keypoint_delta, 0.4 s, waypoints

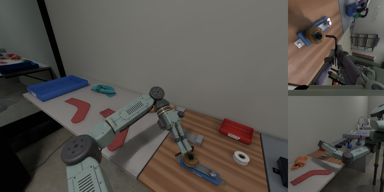R 152 403 344, 40 52 -75, 23 -85 -47, 5. Base. Camera 521, 0 46 89, 100 0 0

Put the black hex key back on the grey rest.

R524485511482533526476547522 B500500500
